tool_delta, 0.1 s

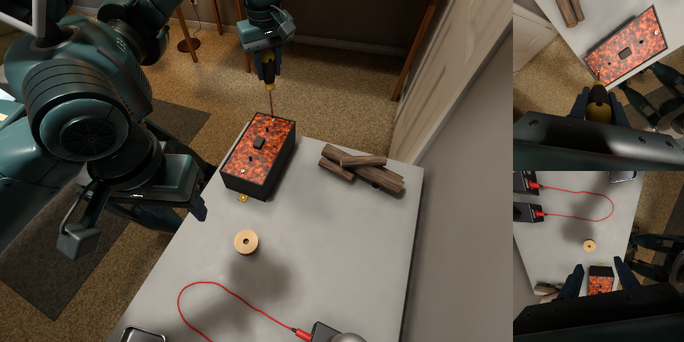R -152 328 160, 0 100 6, -99 -1 13, 55. L -13 373 543, 0 100 0, -96 0 -28, 32. Base. Camera 628, -9 82 56, 99 11 0

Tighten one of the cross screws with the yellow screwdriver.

R500500500 L500502500500500439468 B500500500
